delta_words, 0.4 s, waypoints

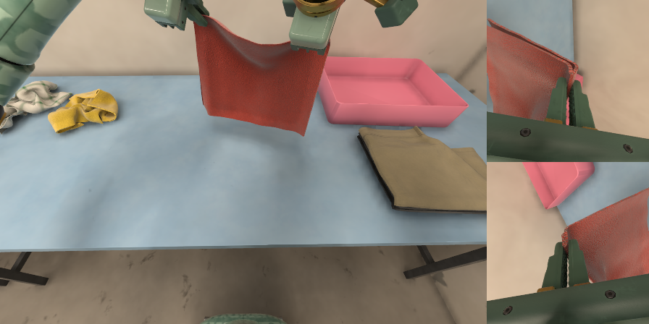R 131 135 386, 33 64 69, -26 77 -58, 5. L -84 138 483, 30 65 70, 26 -76 59, 6. Base. Head 0 52. Camera 485, 0 79 62, 100 0 0

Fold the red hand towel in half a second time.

R right 12 down 3 away 11 cw 1 tipright 1 close 2 L right 14 down 3 away 16 cw 1 close 1 B500500500
